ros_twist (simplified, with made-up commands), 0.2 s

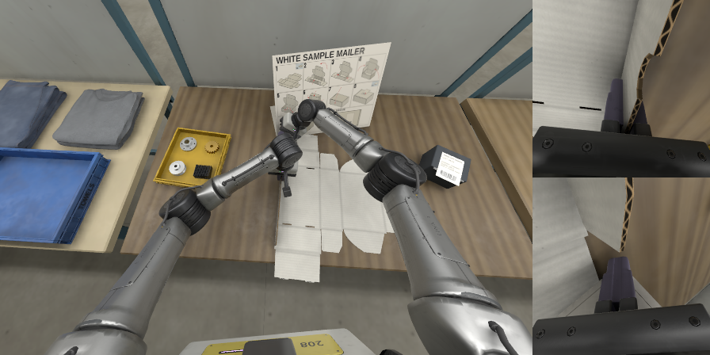R 679 -100 34, 7 54 -84, 12 83 55, 0. L 497 -80 39, 2 0 -100, 18 98 0, 3. Base. Head -4 66. Camera 220 -4 644, 41 -3 -91, -7 -100 0

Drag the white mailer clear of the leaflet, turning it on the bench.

right_twist: {linear: {x: 0.000, y: 0.000, z: 0.000}, angular: {x: 0.00, y: 0.00, z: 0.00}}
right_gripper: {position: 0.000}
left_twist: {linear: {x: -0.003, y: 0.001, z: 0.001}, angular: {x: 0.00, y: 0.00, z: 0.00}}
left_gripper: {position: 0.000}
cmd_vel: {linear: {x: 0.000, y: 0.000}, angular: {z: 0.00}}
head: {pan: 0.00, tilt: 0.00}
